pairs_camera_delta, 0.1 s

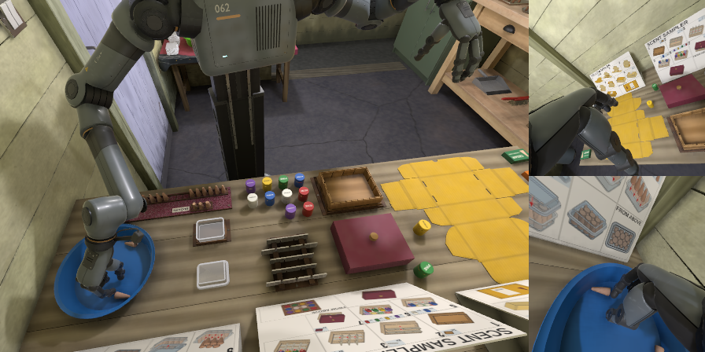R -403 287 673, 2 63 78, -43 71 -56, 10, tips 17 28 124, 25 64 125, 6 44 74, -13 40 66. L 443 -281 636, 1 63 78, -50 -67 55, 96, tips 17 13 122, 29 -106 123, 6 -107 125, -18 -107 121. Base. Camera 1551, -1 -62 -78

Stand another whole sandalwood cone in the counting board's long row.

R: position x=-1 y=-3 z=-7 rotation rx=+0.2 ry=+0.1 rz=-0.1 grip=+1 thumb thumb_x=+0 thumb_y=-1 thumb_z=+0 middle middle_x=+0 middle_y=+0 middle_z=+0 ring ring_x=+0 ring_y=+0 ring_z=+0 | L: position x=+0 y=+0 z=+0 | base forward=+0 left=+0 turn_left=+0.0
